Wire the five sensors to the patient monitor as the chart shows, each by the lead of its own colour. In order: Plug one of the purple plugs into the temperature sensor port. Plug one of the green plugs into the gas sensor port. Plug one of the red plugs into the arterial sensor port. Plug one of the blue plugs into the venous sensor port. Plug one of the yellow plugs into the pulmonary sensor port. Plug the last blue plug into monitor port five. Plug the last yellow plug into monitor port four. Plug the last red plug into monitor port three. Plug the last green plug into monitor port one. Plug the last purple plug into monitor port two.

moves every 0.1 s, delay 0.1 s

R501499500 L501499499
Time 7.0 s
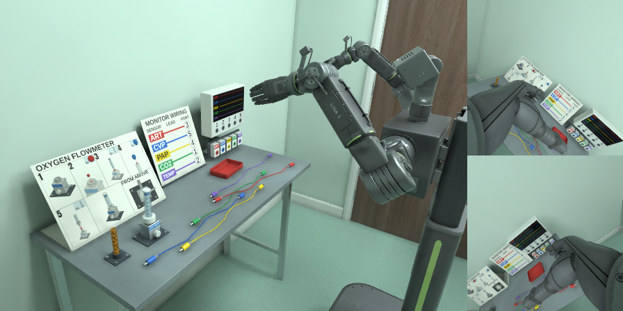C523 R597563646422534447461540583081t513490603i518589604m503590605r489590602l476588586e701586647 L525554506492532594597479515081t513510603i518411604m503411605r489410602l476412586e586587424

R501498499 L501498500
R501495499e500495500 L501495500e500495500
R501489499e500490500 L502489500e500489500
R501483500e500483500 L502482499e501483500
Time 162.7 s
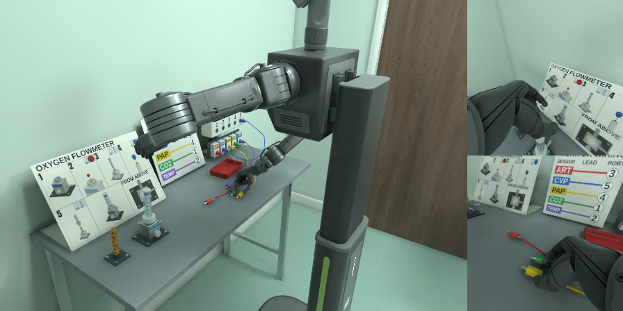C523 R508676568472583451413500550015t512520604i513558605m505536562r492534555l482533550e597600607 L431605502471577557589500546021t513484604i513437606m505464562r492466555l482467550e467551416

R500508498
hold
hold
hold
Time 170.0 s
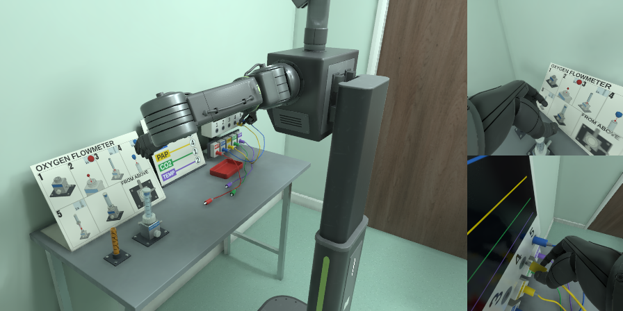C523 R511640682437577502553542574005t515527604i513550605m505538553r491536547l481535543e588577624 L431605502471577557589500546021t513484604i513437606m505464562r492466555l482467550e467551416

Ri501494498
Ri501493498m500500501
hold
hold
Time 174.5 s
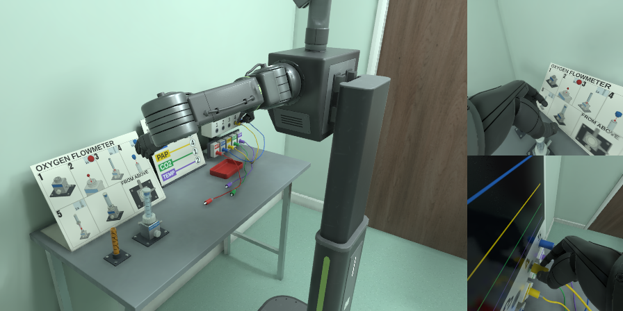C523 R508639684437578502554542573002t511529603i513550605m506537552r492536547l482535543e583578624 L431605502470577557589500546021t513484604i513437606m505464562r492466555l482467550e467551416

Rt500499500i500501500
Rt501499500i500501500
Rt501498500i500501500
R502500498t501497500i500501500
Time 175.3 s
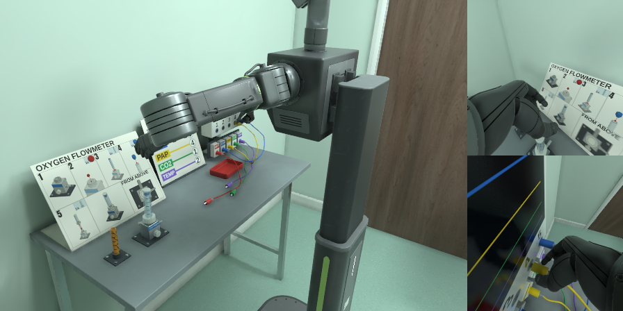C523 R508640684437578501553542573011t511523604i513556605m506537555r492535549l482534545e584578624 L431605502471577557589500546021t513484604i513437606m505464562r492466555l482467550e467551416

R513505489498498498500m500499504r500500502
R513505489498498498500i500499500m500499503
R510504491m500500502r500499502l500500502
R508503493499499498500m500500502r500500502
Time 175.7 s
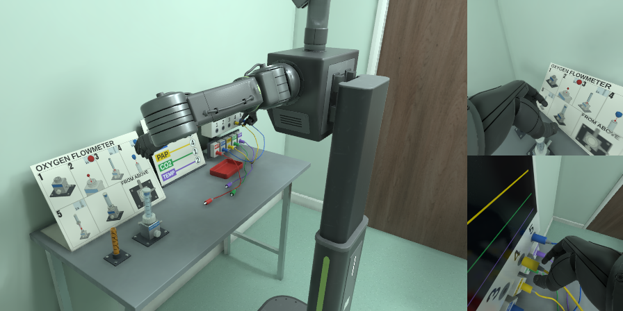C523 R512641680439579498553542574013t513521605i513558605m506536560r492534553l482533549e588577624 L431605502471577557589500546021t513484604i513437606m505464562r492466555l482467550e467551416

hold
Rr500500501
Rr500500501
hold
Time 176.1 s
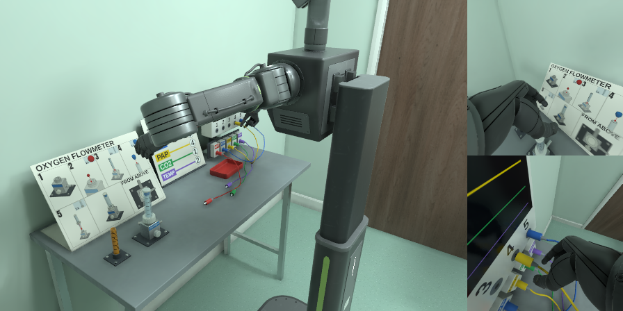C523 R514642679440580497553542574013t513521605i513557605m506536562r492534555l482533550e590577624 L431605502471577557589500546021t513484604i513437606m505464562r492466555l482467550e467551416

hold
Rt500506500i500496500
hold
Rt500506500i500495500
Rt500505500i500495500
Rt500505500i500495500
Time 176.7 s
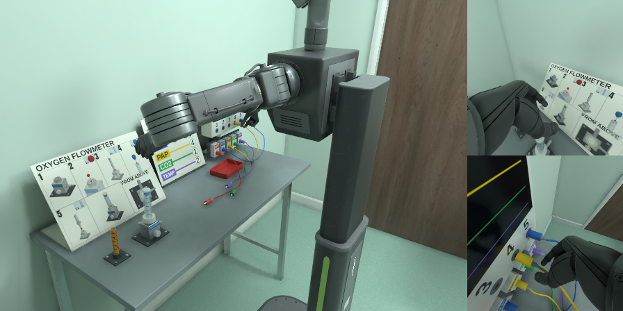C523 R514642679440580497553542574005t513527605i513553605m506536562r492534555l482533550e590577624 L431605502471577557589500546021t513484604i513437606m505464562r492466555l482467550e467551416

Rt500505500i501495500
Rt500505500i501495500
Rt500506500i501495500
Rt500506500i501495500
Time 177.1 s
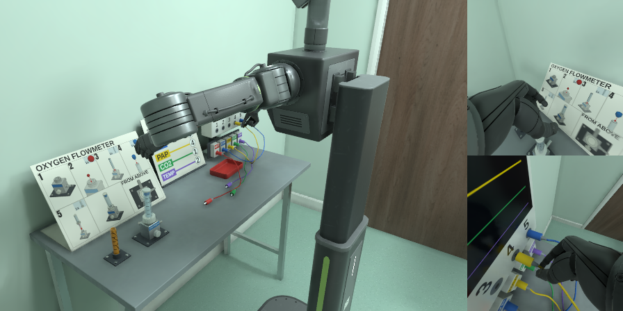C523 R514642679440580497553542574000t513532605i514547606m506536562r492534555l482533550e590577624 L431605502471577557589500546021t513484604i513437606m505464562r492466555l482467550e467551416

R500500500t500507499i501495499
Ri501493498
R499500500t500510497i501491497
Rt501519493i502483493m500500498r500500498l500500498
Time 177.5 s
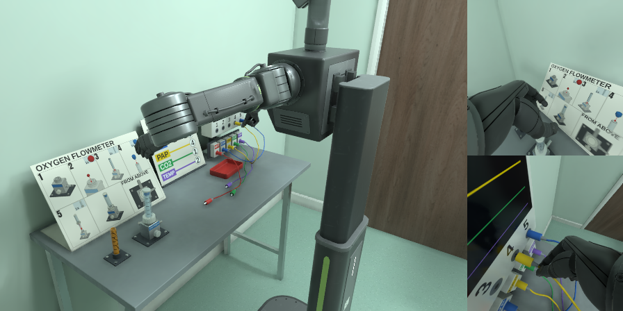C523 R514642679440580497553542574000t513534606i514545606m506536562r492534555l482533550e590577624 L431605502471577557589500546021t513484604i513437606m505464562r492466555l482467550e467551416

R498500500t502527489i504476488m500500497
Rt502529488i504474487r500500497l501500498
Rt502528488m500500497l501501498
R498500501r500500498
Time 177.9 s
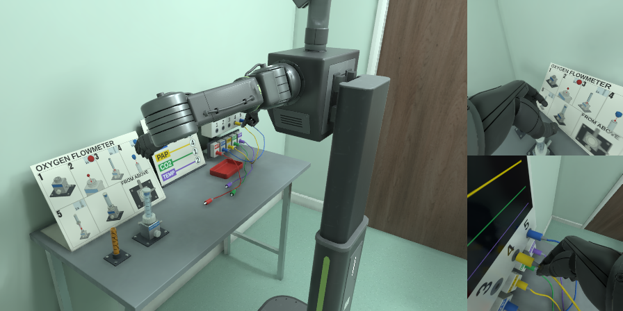C523 R514642679440580497553542574000t513535606i514545606m506536559r492534553l482533548e589578624 L431605502471577557589500546021t513484604i513437606m505464562r492466555l482467550e467551416

R496500502m500500497r500500498l500500498
R495500503r500500498l500500498
R493499504m500500497r500500498
R492499505r500500498l500500498
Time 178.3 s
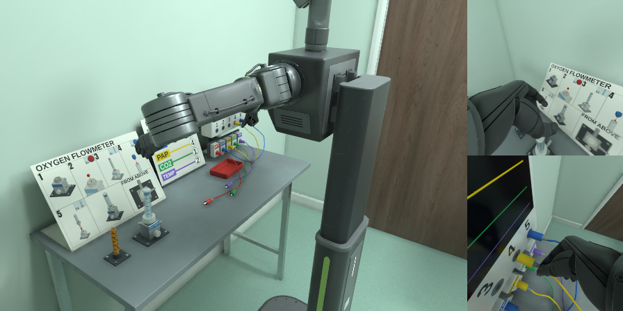C523 R513642679440580497553542574000t512535606i514545606m506537557r492534551l482534546e588578624 L431605502470577557589500546021t513484604i513437606m505464562r492466555l482467550e467551416

R490500506m500500498r500501498
R488500506m500501498l500501498
R487501507e484499500
R487499507m500501498r500501499
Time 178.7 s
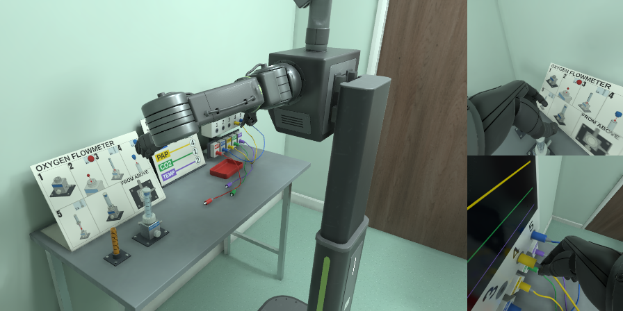C523 R511643681441580497553542574000t509538605i514543605m506538554r492534548l482534543e586578623 L431604502470577557589500546021t513484604i513437606m505464562r492466555l482467550e467551416

R487499507
R487498507
R486498507i505477488r499501499
R486498507
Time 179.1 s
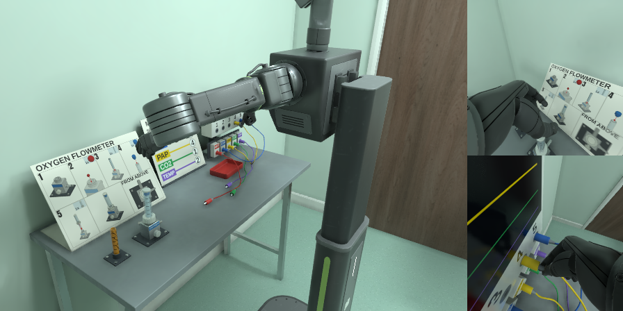C523 R510642682441581497553542573000t503541603i514542605m505539553r492535547l482535543e582578623 L432604501470577557589500546021t513484604i513437606m505464562r492466555l482467550e467551416

R486498507
hold
hold
R487498506
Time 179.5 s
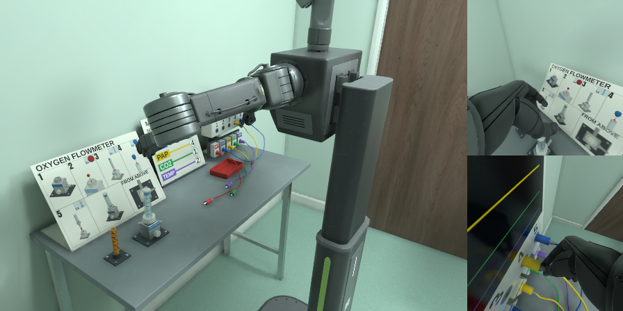C523 R510642682441581497554542573000t502541603i514542605m505540553r491536547l482535543e581578623 L432604501470576557589500546021t513484604i513437606m505464562r492466555l482467550e467551416

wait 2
R488498506t512518493i504480490r500500501
R489498505t511503499i501494496m500497504r500499503l500500502
R490498504t509486502i499510500m500497508r500498507l501498506
R493499503t509479502i499515500m500498506r500499505
R497499502t511479502i499516500l500499502
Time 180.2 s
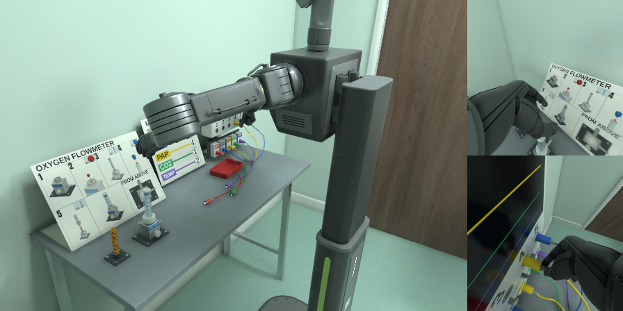C523 R509642682441581497553542573000t502538602i514545605m505537556r491534550l482534545e581578623 L432604501470577557589500546021t513484604i513437606m505464562r492466555l482467550e467551416

R506500498t507487500i500510499m500500502r500500502l500500502
R513498495t502496500i499503500
R515495493t500501500i499499500m500500502
R515492494501498501500r500500501
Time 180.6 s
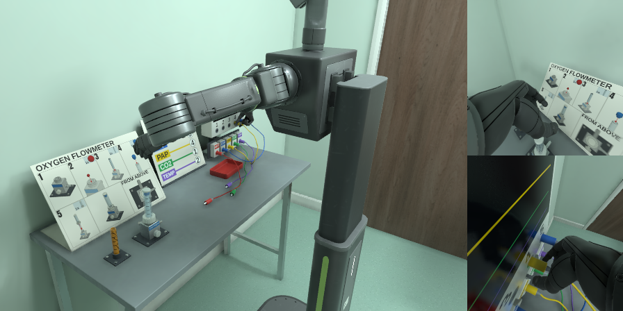C523 R508643683440580497553542574018t514518604i513561605m505537561r491534554l482533549e583578624 L430605502471577557589499547021t513484604i513437606m505464562r492466555l482467550e467551416

R514489495501496501500i500498500m500500501
R515484494502493501500m500500501
R515478489503490501500
R512474478504486501500
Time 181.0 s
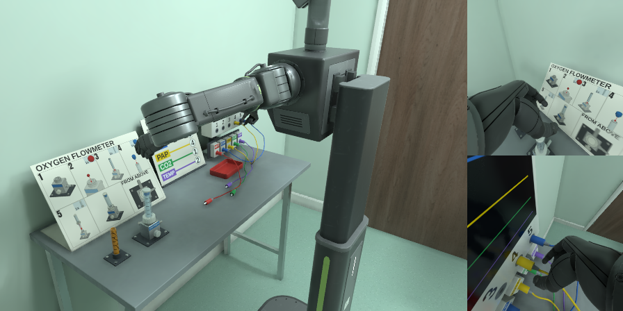C523 R514639681440580496550541576015t513520604i512559605m505537562r491534555l482533550e590576624 L431605502471577557589500546021t513484604i513437606m505464562r492466555l482467550e467551416

R507475467505483502500
R498483453506480502500
R489493442506478503500
R483506434506477503500e513499497
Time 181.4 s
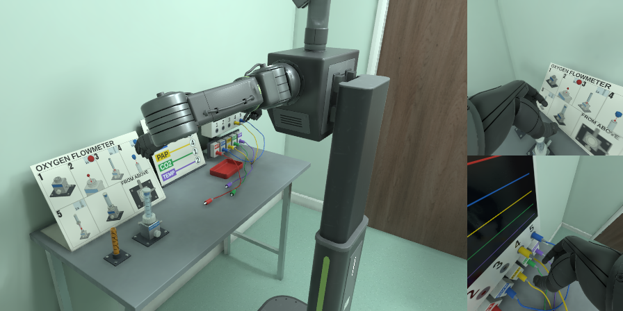C523 R516631672440579490535537586015t513520604i512559605m505537562r491534555l482533550e601571625 L431605502470577557589500546021t513484604i513437606m505464562r492466555l482467550e467551416

R479515429506477503500
R478520428507477503500
R478523427507477503500
R479524427507477503500
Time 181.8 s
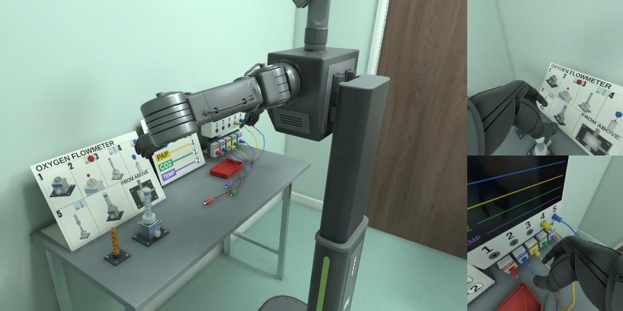C523 R509635649441579481510531595015t513520604i512559605m505537562r491534555l482533550e605572623 L431605502471577557589500546021t513484604i513437606m505464562r492466555l482467550e467551416

R479524427507476503500
R479524428507477503500e486525491
R479524428507477503500e483526490
R478524428506477503500e480528488
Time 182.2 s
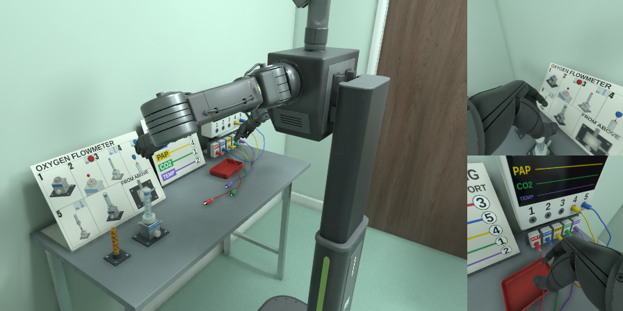C523 R502643625446579473484522596015t513520604i512559605m505537562r491534555l482533550e602581620 L431605502471577557589500546021t513484604i513437606m505464562r492466555l482467550e467551416

R478524428507477503500e478530486
R478524428507477503500e476531483
R479524428507477503500e474530481
R479524428507477503500e472529479
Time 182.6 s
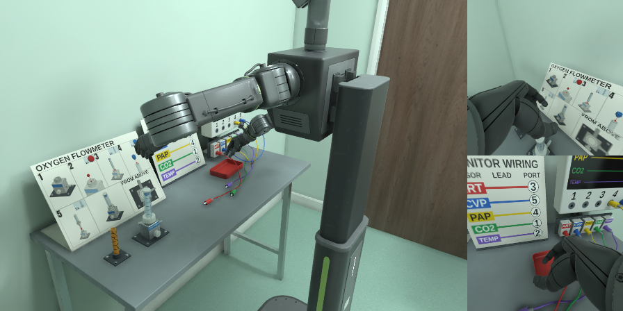C523 R495652601451580465458514590015t513520604i512559605m505537562r491534555l482533550e594590616 L431605502471577557589500546021t513484604i513437606m505464562r492466555l482467550e467551416

R479524429507477503500e470528477
R480522432506478503500e470525477
R482520439506481503500e471522478
R486515452505485502500
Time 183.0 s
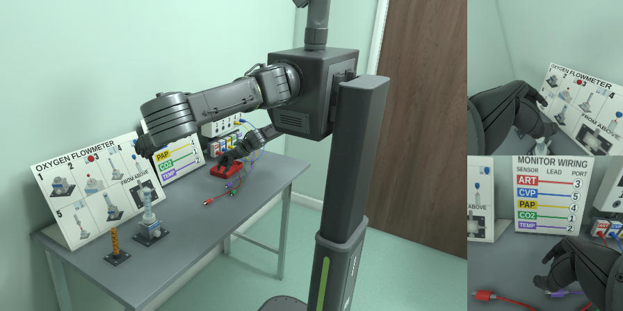C523 R488659580458582461438506578015t513520604i512559605m505537562r491534555l482533550e585600609 L431605502471577557589500546021t513484604i513437606m505464562r492466555l482467550e467551416

R491511466503489501500
R495505482
R499502492
R501500498500499501500
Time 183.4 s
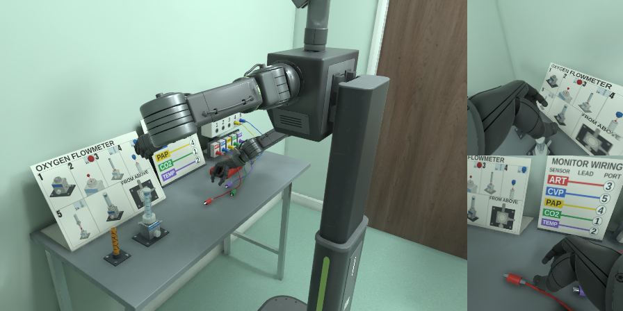C523 R483665564464583458425501567015t513520604i512559605m505537562r491534555l482533550e578604604 L431605502471577557589500546021t513484604i513437606m505464562r492466555l482467550e467551416

hold
hold
hold
hold
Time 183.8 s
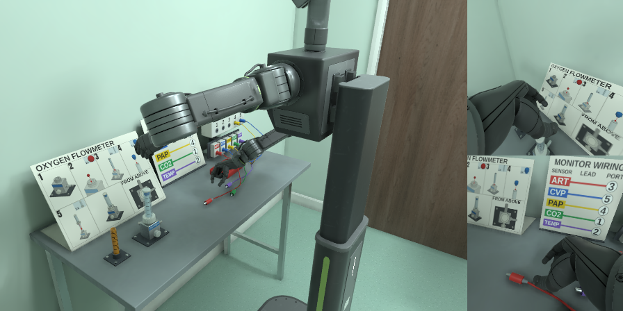C523 R483665563463583458425500566015t513520604i512559605m505537562r491534555l482533550e578605603 L431605502471577557589500546021t513484604i513437606m505464562r492466555l482467550e467551416

hold
R501500501
hold
hold
R501499501
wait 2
R500503497
R498506493500499500500
R494512487500498500500
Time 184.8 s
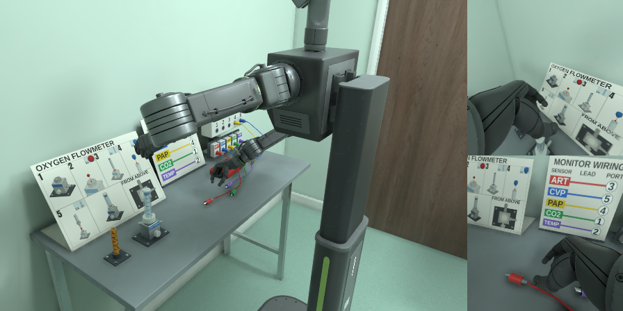C523 R483665563463583458425500566015t513520604i512559605m505537562r491534555l482533550e578605603 L431605502471577557589500546021t513484604i513437606m505464562r492466555l482467550e467551416

R491517483500497500500
R489521480500497500500
R488522481
R490521484501498500500
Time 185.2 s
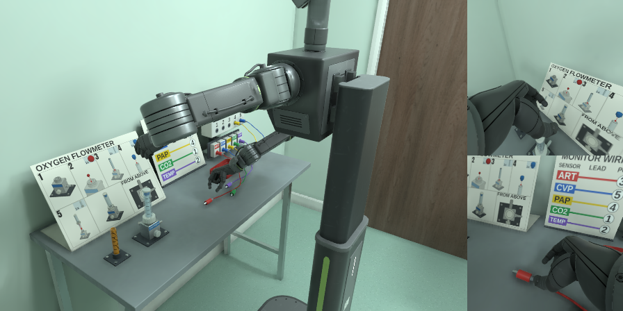C523 R480670558465583457423500564015t513520604i512559605m505537562r491534555l482533550e574608599 L431605502471577557589500546021t513484604i513437606m505464562r492466555l482467550e467551416

R493519489
R497516494e492505489
R499512497e494503492
R500508499e496501495
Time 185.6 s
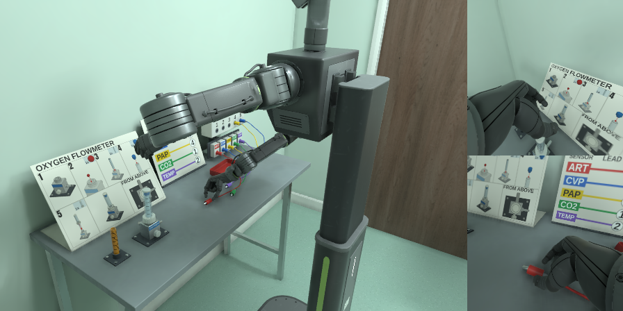C523 R477676554465583457422500562015t513520604i512559605m505537562r491534555l482533550e571611592 L431605502471577557589500546021t513484604i513437606m505464562r492466555l482467550e467551416

Re498501497
hold
hold
hold
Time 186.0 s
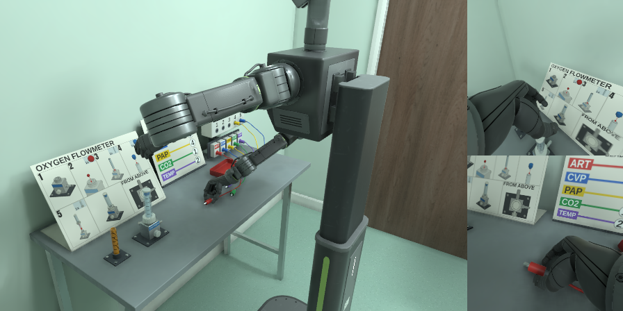C523 R476679553466583457422500562015t513520604i512559605m505537562r491534555l482533550e570611591 L431605502471577557589500546021t513484604i513437606m505464562r492466555l482467550e467551416

R501499500t500502500i500498500
Rt500504500i500496500
R500499499t500504500i500496500
R500499498t500504500i500496500
Rt500503500i501496500
R500499499t500503500i501496500
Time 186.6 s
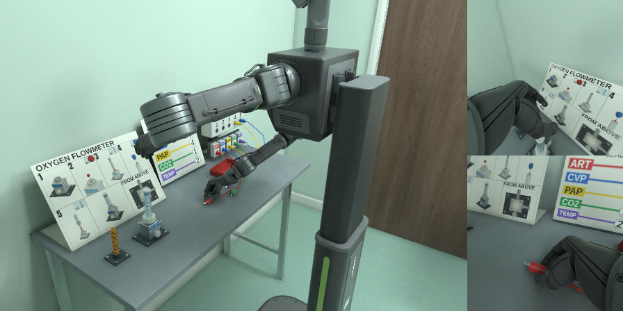C523 R476679553466583457422500562009t513524604i513555605m505537562r491534555l482533550e570612591 L431605502471577557589500546021t513484604i513437606m505464562r492466555l482467550e467551416

R500496499499501500500t499504500i500495500
R501492500499502500500t500503499i500497499
R502485503498505500500t501509497i501492497m500500498r500500498l500500499
R505478509498508500500t502514495i502487495m500500497l501500498
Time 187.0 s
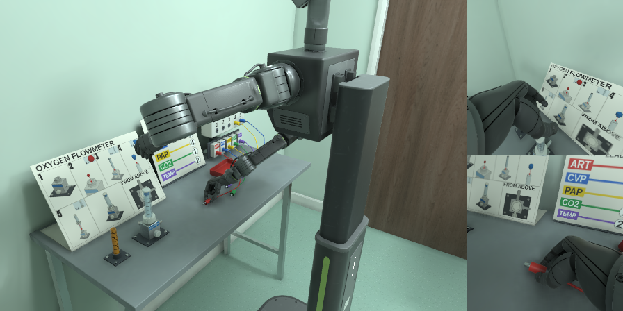C523 R476678553465583457422500563006t512526605i513552606m505537562r491534555l482533550e569612591 L431605502471577557589500546021t513484604i513437606m505464562r492466555l482467550e467551416

R509473521496512499500i502487495r500500498e513493516
R513470533495516499500t501514496i502486495m500500497r500500498l501500498e518490521
R517468548494520498500r500500498l500500498e524486526
R521468558493522498500m500500497r500500498l500500498e529484527
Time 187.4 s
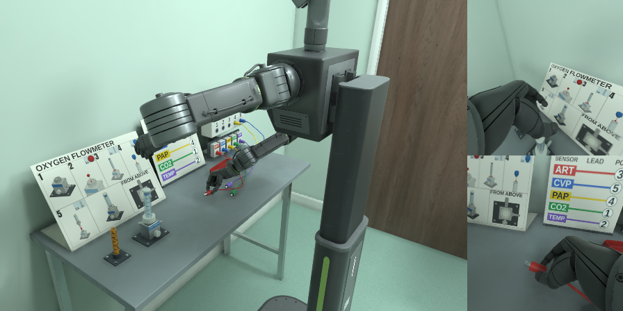C523 R477671557462582458429503570004t513527604i513551605m505537559r491534553l483533548e574610596 L431605502471577557589499546021t513484604i513437606m505464562r492466555l482467550e467551416

R523468565492524498500e531481528
R524468568492525498500m500500498r500500498l500500498e531479527
R524467568492525498500m500500498r500500498e529477525
R524467569492525498500e527475524
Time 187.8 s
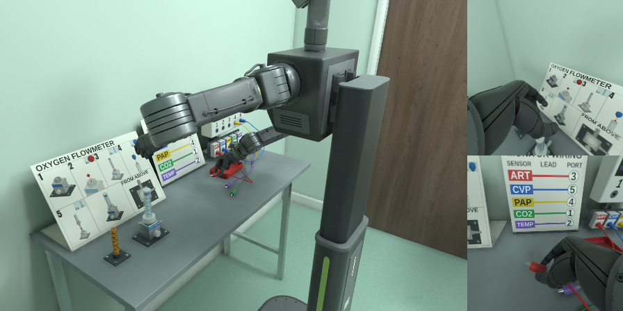C523 R485660579452580463452512587004t513527604i513551605m505537556r492534551l482533545e584604605 L431605502471577557589500546021t513484604i513437606m505464562r492466555l482467550e467551416

R524467568492525498500t502513495m500500498r500501498l500501499e525474522
R524468568493525498500e522473521
R524469568493525498500e520473519
R524470569493526498500e518473517
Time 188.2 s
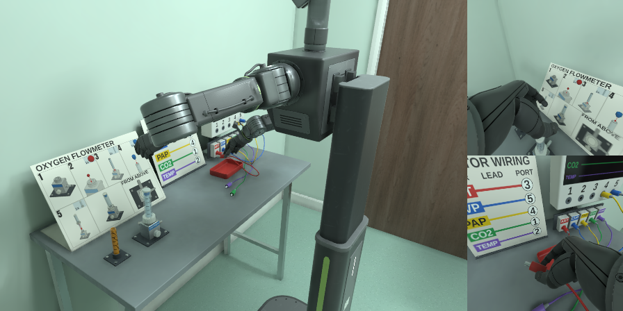C523 R492649602444578470480522595004t513527604i513551605m505537554r492535548l482534544e593595612 L431605502471577557589500546021t513484604i513437606m505464562r492466555l482467550e467551416

R524472569492526498500e515474515
R524476570492525498500m500501499r500501499l500501499e513475513
R525482572492525497500e510478511
R525486573493525497500e506482509
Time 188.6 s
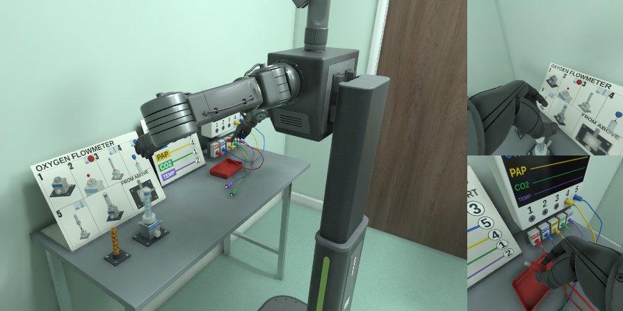C523 R500639625439577481509531595005t513527604i513551605m505537553r492535548l482534543e599586618 L431605502471577557589500546021t513484604i513437606m505464562r492466555l482467550e467551416

R524488573493525498500e502485508
R523490571493525498500
R518495564493522498500
R512500554495519498500
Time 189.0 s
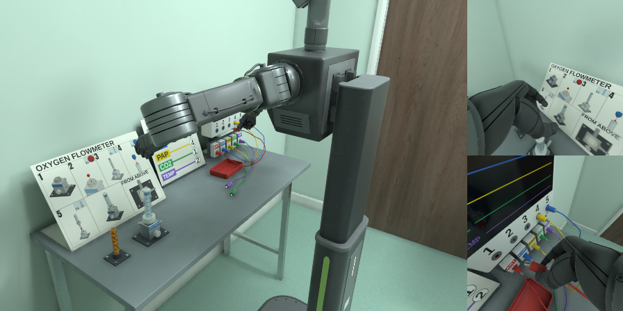C523 R507636647437577490532537587005t513528604i513551605m505538552r492536547l482535543e600580621 L431605502471577557589500546021t513484604i513437606m505464562r492466555l482467550e467551416

R503508539496513499500
R495513527498509499500
R491514516
R489512510500503499500
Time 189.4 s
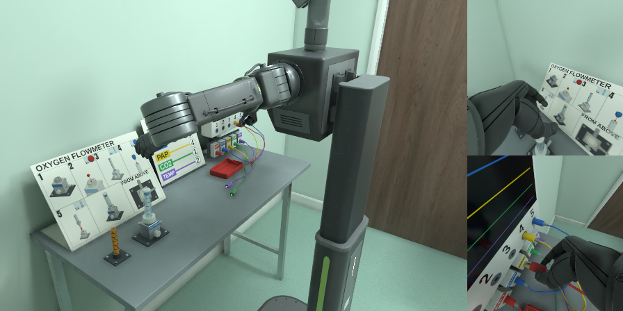C523 R510637666437578498551543575005t513528604i513551605m505538552r492536547l482535543e595581621 L431605502471577557589500546021t513484604i513437606m505464562r492466555l482467550e467551416

R491507506
R493504504
R496501503
R498500502
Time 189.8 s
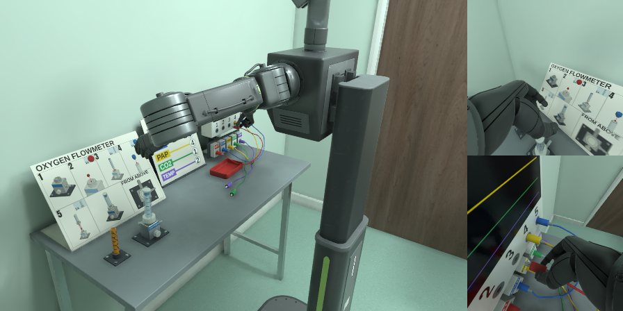C523 R506640669438578499553542573005t513528604i513551605m505538552r492536547l482535543e589583621 L431605502471577557589500546021t513484604i513437606m505464562r492466555l482467550e467551416

R499499501
R500499501
hold
hold
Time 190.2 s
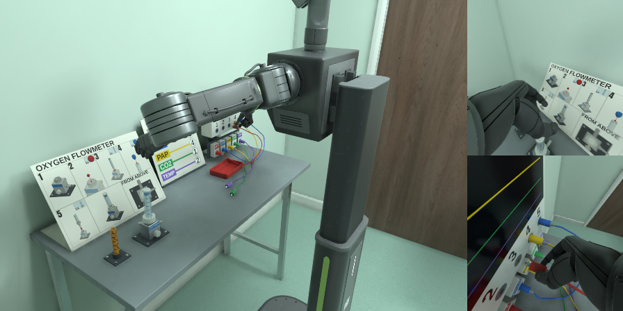C523 R506640670438579499553542574005t513528604i513551605m505538552r492536547l482535543e588584621 L431605502471577557589500546021t513484604i513437606m505464562r492466555l482467550e467551416

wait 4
R501499499
hold
hold
R499499500501500501500
R498499500
R496499501501501502500
R495499502
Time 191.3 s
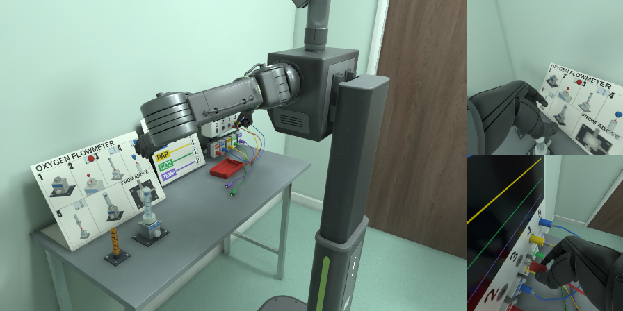C523 R505640670437578500553542574005t513528604i513551605m505538552r492536547l482535543e588584621 L431605502471577557589500546021t513484604i513437606m505464562r492466555l482467550e467551416

R494499503
R495499503501500501500
R495499503
R497499503
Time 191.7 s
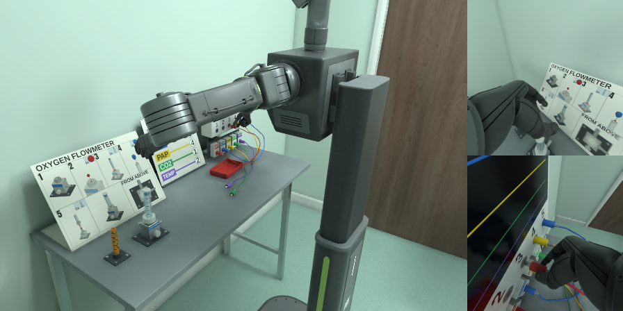C523 R503640672436577501553542574005t513528604i513551605m505538552r492536547l482535543e586584620 L431605502471577557589500546021t513484604i513437606m505464562r492466555l482467550e467551416

R497498502
hold
R498499501
hold
